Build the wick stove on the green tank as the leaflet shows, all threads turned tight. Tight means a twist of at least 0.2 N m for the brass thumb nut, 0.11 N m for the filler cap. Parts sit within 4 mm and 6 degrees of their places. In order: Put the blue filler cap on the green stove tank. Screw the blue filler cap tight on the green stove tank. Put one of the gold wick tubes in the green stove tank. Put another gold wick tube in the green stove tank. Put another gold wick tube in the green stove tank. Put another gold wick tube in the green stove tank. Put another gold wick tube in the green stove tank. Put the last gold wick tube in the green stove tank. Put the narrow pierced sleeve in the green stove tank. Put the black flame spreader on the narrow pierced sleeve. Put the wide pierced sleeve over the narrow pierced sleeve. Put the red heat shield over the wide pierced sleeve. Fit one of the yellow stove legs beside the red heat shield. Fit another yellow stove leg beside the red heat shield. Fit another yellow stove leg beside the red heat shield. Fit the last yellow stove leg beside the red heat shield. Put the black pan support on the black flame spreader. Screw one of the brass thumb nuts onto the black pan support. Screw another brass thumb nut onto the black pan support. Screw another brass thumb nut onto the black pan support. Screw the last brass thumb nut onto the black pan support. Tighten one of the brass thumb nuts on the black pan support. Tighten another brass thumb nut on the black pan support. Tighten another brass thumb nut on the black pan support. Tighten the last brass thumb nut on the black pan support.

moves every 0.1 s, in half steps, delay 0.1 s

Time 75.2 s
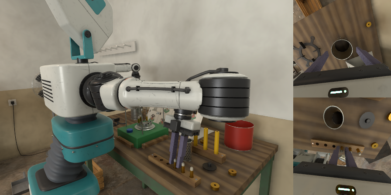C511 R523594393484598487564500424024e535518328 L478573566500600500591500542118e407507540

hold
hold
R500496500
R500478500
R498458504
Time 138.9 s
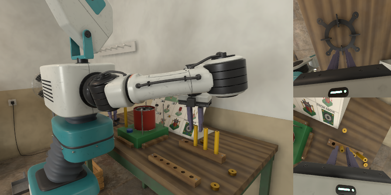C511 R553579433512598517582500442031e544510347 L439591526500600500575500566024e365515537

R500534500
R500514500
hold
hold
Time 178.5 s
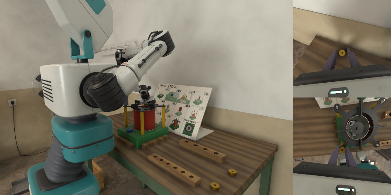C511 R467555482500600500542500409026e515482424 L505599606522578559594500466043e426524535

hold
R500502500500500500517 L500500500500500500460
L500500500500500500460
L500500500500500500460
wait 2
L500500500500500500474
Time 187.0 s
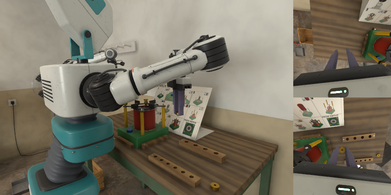C511 R534560449500600499542499409026e544495376 L443550532500600500582500442035e371503537

R450456576 L500500500
R450458576
R453458572
R463472556
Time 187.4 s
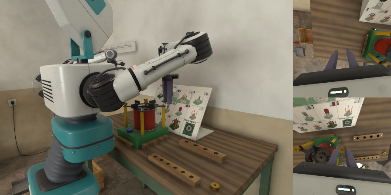C511 R523550467500600499542499409026e539489394 L443550532500600500582500442035e371503537

R476496535
R489510518
hold
hold
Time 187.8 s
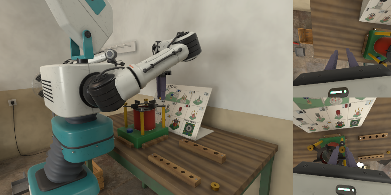C511 R517548475500600499542499409026e534488403 L443550532500600500582500442035e371503537

R500500500
hold
R504502502
R510506504
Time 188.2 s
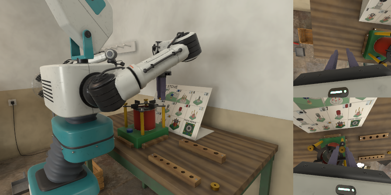C511 R517548476500600500542500409026e534488403 L443550532500600500582500442035e371503537

R512510505
R510508504
R508510504
R504518502
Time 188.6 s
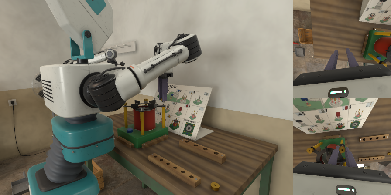C511 R520550477500600500542500409026e535489403 L443550532500600500582500442035e371503537

R500522500
R500518500
R500514500
R500514500
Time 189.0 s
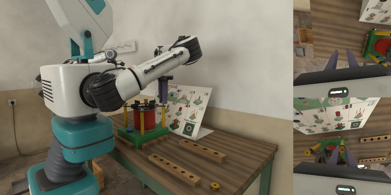C511 R520554477500600500542500409026e535491404 L443550532500600500582500442035e371503537

R500510500
R500504500
hold
hold
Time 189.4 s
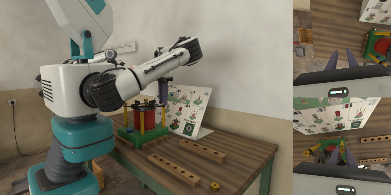C511 R520555477500600500542500409026e536492404 L443550532500600500582500442035e371503537

hold
hold
R500504500500500500517
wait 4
R500500500
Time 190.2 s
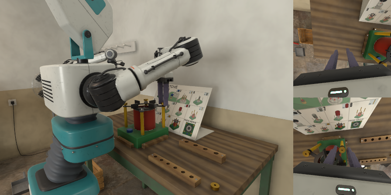C511 R520556477500600500542500409043e536492404 L443550532500600500582500442035e371503537

L500500500
R500482498
R502462496500498500500
R507452482500492500500
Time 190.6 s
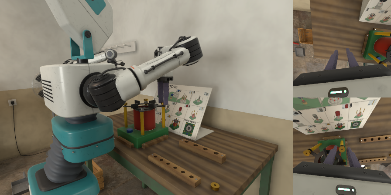C511 R520553477500600500542500409043e536491404 L443550532500600500582500442035e371503537

R510456464500486500500
R517478445500478500500e516488449
R523506429500470500500
R526526421500466500500
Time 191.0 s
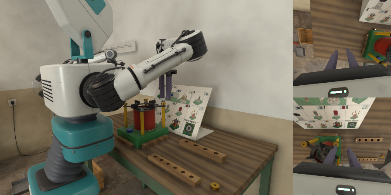C511 R523546467500600500554500416043e537488396 L443550532500600500582500442035e371503537

R526534417500464500500
R524536417498464502500
R526536417498464502500
R526536417498466500500
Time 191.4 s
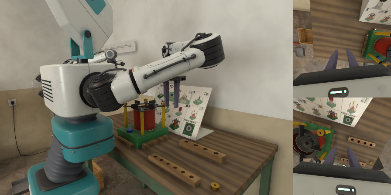C511 R528554449500600501575500434043e544494378 L443550532500600500582500442035e371503537

R526536417498466500500
R524536417498464500500
R526536417500464500500e492530414
R526534417500464500500
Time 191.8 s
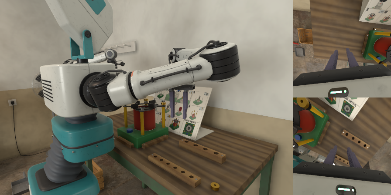C511 R534562431500600500590500457043e545502359 L443550532500600500582500442035e371503537

R526534417498464500500
R526536417498466500500
R526536417498466500500
R526536417498464500500
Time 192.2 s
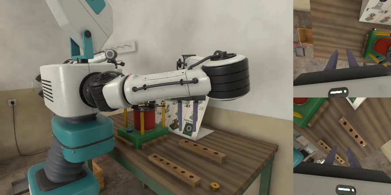C511 R539570412500600501598500482043e541510339 L443550532500600500582500442035e371503537

R526536417500464500500
R526536417500464500500
R526534417498464500500
R526534417498464500500
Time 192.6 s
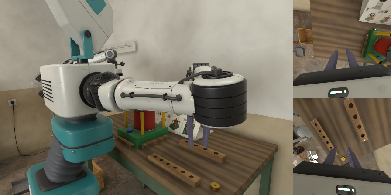C511 R545578394500600501600500510043e530518322 L443550532500600500582500442035e371503537

R526536417500464498500
R526538421500466498500
R523538429498468500500e452520466
R516538453498478500500
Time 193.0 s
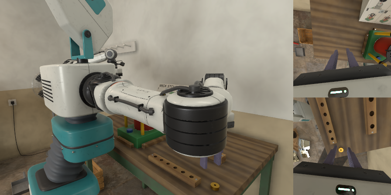C511 R550586376500600501594500535043e517523310 L443550532500600500582500442035e371503537

R507538478498490500500
R500526494
R500508500
R500500500
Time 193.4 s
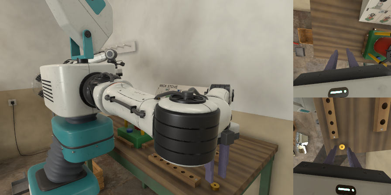C511 R551592371500600500591500542043e513525307 L443550532500600500582500442035e371503537

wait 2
R500514500
R498532500
R498540500
R500536502
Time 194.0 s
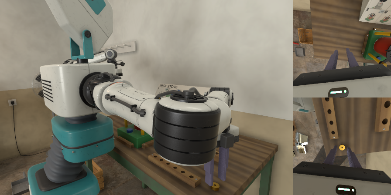C511 R551596371500600500591501542043e513524307 L443550532500600500582500442035e371503537

R500524502
R502508500
hold
hold
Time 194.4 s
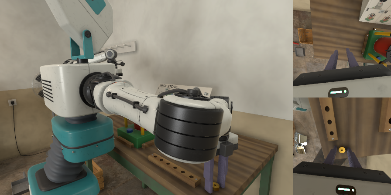C511 R551601371500600500591501542043e514524307 L443550532500600500582500442035e371503537

R500500500502500498460
R500500500502500498460
R498500500500500500460
hold
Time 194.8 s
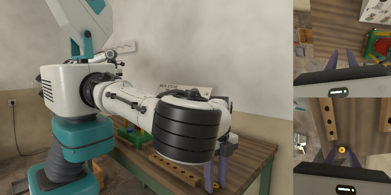C511 R551601371501600501591499542043e513524307 L443550532500600500582500442035e371503537

R500500500
R500500500500500500490
R500498500500500500490
R498484502500498500490
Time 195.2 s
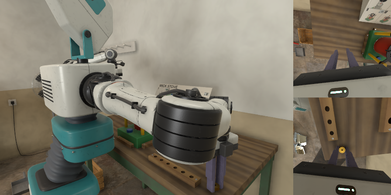C511 R551601371500600500591500542026e513524307 L443550532500600500582500442035e371503537

R496464508500494500500
R483454523500484500500
R470454543500474500500
R463460554500468500500
